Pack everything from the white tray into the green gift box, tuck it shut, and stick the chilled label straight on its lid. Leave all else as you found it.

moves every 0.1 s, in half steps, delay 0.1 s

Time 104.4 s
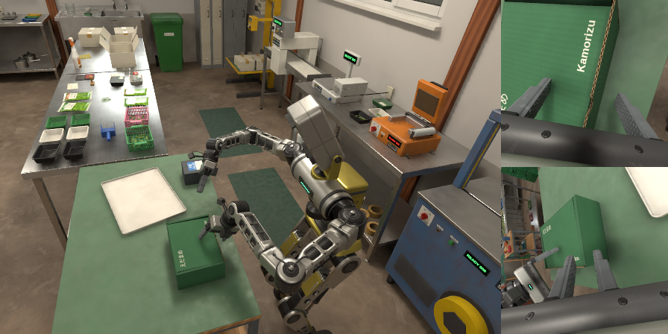C535 R459718513475559423474572564026e519698609 L475737462453587514586541531090e540699395

R536512607473518491500 L513442473496498499460e509462484
R536512607475518492500e615418542 L492448455491496495460e506462494
R534510606475520494500e606438525 L470460439488494492460
R532508607473518493500e598462516 L449470424483492488479
R534510608471516492500e589486511 L437474416479490487500
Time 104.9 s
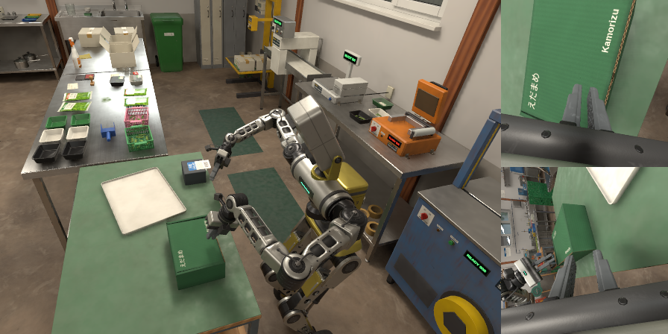C535 R468722542464542417490587548026e550681620 L471725449458591505587539531000e541690393

R536510609471514492500 L434478413479490487500
R536512609471514492500 L437482418483492488500
R521518608473512491500 L450486435486494491500
R504526609473512491500 L466490457491496495500
R480536605473510493500 L482494479494498498500
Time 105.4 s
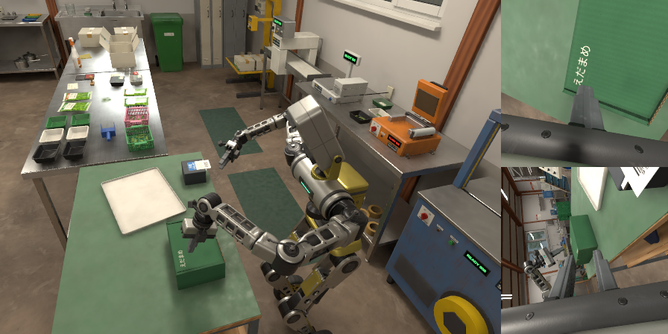C535 R474726572455523414501597525026e564682621 L457720430468594490589534532000e536684400

R459540598475508494500
R450542589477506492500
R450542582479506493500 L500502500
R460532563487506496500
R472522541492504497500
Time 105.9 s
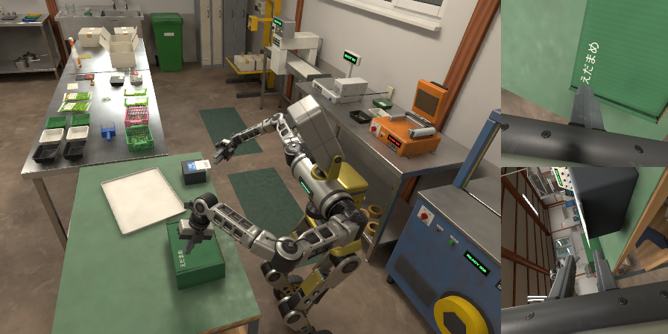C535 R463736595450508414508600505026e545690620 L456720429468594488588534532000e535683401

R485512518494502498500
hold
hold
R500500500
R500500500
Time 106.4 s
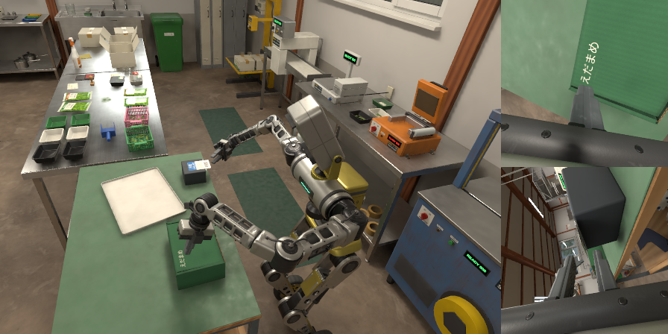C535 R461737597449506414508600502026e541691619 L456720429468594488588534532000e535683401

R499500497
R492500485
R485502474502500501500
R480502466
R480502466
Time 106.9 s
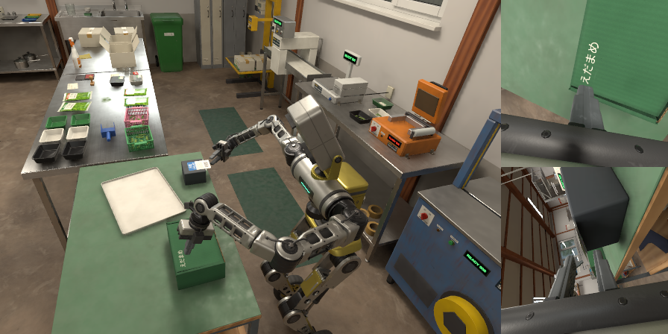C535 R458737593450507414508600503026e541691619 L456720429468594488588534532000e535683401

R484502472
R491500482
R496500492
R498500499500500500474
hold
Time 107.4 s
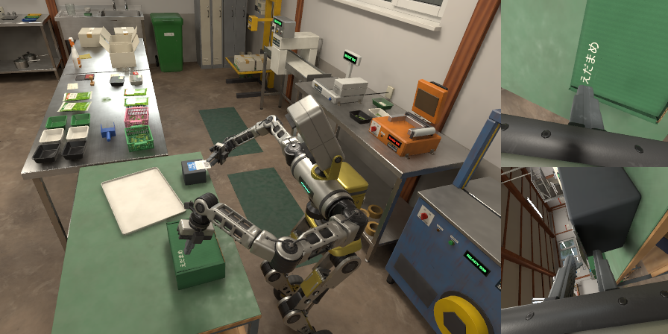C535 R456738588450507414508600503009e540692619 L456720429468594488588534532000e535683401

R500500500
hold
R500504500
R500490500
R500470500
R501442496
